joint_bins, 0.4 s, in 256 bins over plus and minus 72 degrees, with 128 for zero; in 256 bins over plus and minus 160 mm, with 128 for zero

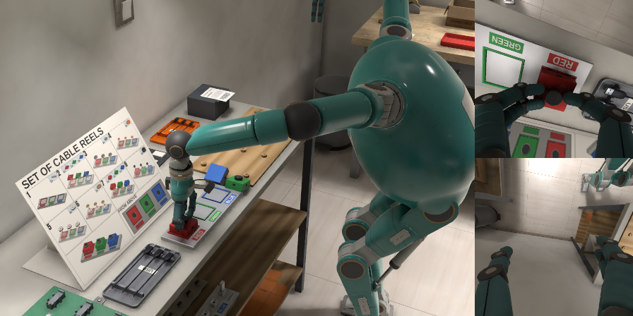R joints -61 99 115 97 110 -115 -75, 334 -508 275, 0 0 -100, 0 100 0, 126, tips 0 -75 146, 12 74 147, -12 74 147. L joints 124 92 -118 71 -65 72 89, 522 557 41, 0 0 -100, -5 100 0, 25, tips 0 22 129, 12 -21 130, -12 -20 130. Torso joints 374. Base. Camera 58 1808 1058, 21 -82 -53, -97 -25 0

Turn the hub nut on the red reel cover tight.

128 128 128 128 128 128 128 255 128 128 128 128 128 128 128 128 128 131 128 125 128 129 128 207 47 128 126 128 128 130 128 128 130 128 128 128 128 128
